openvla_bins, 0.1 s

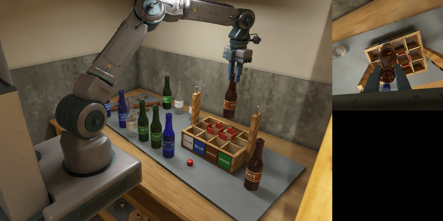R 274 -133 972, -1 89 45, 49 39 -77, 27. Base. Camera 1477, 0 -90 -44

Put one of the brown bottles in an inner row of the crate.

131 134 121 128 128 128 0 128 128 128
